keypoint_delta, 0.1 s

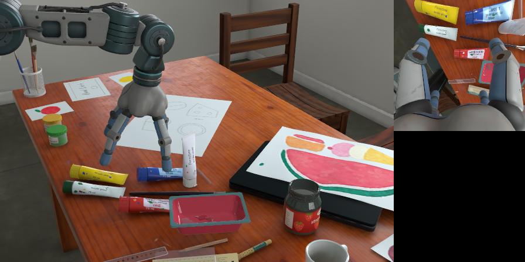R -143 507 904, -20 98 -3, 77 14 -63, 160, tips 0 -93 158, 93 0 158, 0 93 158, -93 0 158. Camera 686, -1 46 89, 100 1 0

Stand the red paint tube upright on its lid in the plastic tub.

R499508501512502490489497508t500512500i488500500m500488500r512500500
